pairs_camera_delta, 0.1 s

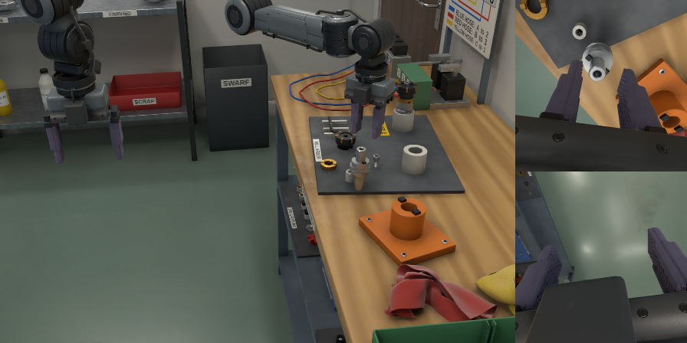R -303 -34 1055, 3 85 52, -99 8 -7, 94. L 242 -94 1301, 3 86 52, 81 29 -52, 39. Base. Camera 764, -3 -85 -52

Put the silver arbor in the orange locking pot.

R: position x=+0 y=+0 z=+0 rotation rx=-0.1 ry=+0.0 rz=+0.0 | L: position x=+4 y=-2 z=+11 rotation rx=+0.1 ry=+2.1 rz=+1.3
